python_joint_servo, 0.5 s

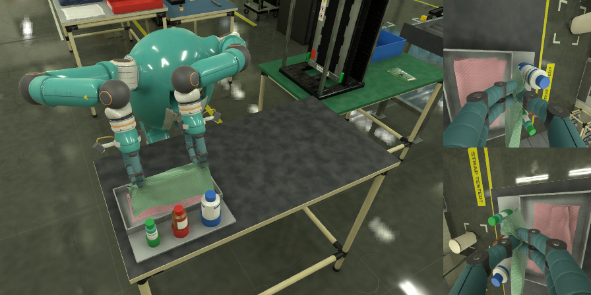R joints 132 94 -81 102 95 -85 -138, 573 -358 169, 36 -4 -93, -93 8 -36, 0, tips 0 -5 146, 12 6 148, -12 6 148. L joints 143 8 -75 42 -94 90 60, 594 -183 169, 36 -4 -93, 93 -8 36, 0, tips 0 6 146, 12 -6 147, -12 -7 147. Torso joints 322. Base. Camera 1188 -483 798, -64 40 -66, 52 85 1
right.servo_j([2.295, 1.646, -1.408, 1.772, 1.652, -1.485, -2.408])
right.gripper.move(0.000)
right.move_thumb(0.000, -0.005, 0.146)
right.move_index(0.012, 0.006, 0.148)
right.move_middle(-0.012, 0.006, 0.148)
left.servo_j([2.504, 0.144, -1.312, 0.733, -1.636, 1.567, 1.041])
left.gripper.move(0.000)
left.move_thumb(0.000, 0.006, 0.146)
left.move_index(0.012, -0.006, 0.147)
left.move_middle(-0.012, -0.007, 0.147)
torso.move(0.322)
base.move(0.000, 0.000, 0.000)

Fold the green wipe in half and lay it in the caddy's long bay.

right.servo_j([2.218, 1.651, -1.452, 1.808, 1.712, -1.485, -2.404])
right.move_thumb(0.000, 0.013, 0.136)
right.move_index(0.012, -0.009, 0.141)
right.move_middle(-0.012, -0.010, 0.141)
left.servo_j([2.414, 0.141, -1.302, 0.790, -1.580, 1.595, 1.081])
left.move_thumb(0.000, -0.011, 0.137)
left.move_index(0.012, 0.007, 0.141)
left.move_middle(-0.012, 0.008, 0.140)
base.move(0.000, 0.000, 0.001)
